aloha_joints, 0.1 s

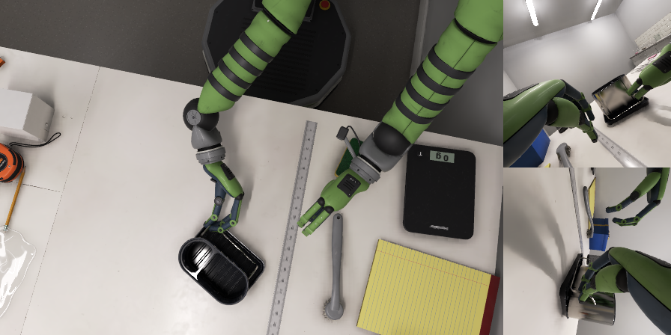R joints -52 97 -73 91 -13 -56 0, 841 -37 52, 85 -20 -48, 28 95 10, 0, tips 15 34 146, 23 49 143, 6 50 144. L joints 5 47 -5 101 -47 -43 9, 794 178 105, 54 -29 -79, -68 39 -61, 20, tips 15 -24 147, 23 -58 144, 6 -58 144. Torso joints 524. Camera 883 56 1029, -19 -3 -98, -20 98 1
[0.089, 0.824, -0.088, 1.754, -0.824, -0.748, 0.150, 0.17, 0.015, -0.024, 0.147, 0.023, -0.058, 0.144, 0.006, -0.058, 0.144, -0.909, 1.688, -1.272, 1.595, -0.232, -0.974, 0.000, 0.00, 0.015, 0.034, 0.146, 0.023, 0.049, 0.143, 0.006, 0.050, 0.144, 0.524]

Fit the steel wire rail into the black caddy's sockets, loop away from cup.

[0.089, 0.825, -0.088, 1.754, -0.824, -0.748, 0.150, 0.17, 0.015, -0.023, 0.147, 0.023, -0.058, 0.144, 0.006, -0.059, 0.144, -0.950, 1.587, -1.252, 1.654, -0.384, -0.953, 0.132, 0.00, 0.016, 0.049, 0.144, 0.021, 0.040, 0.139, 0.005, 0.044, 0.141, 0.525]
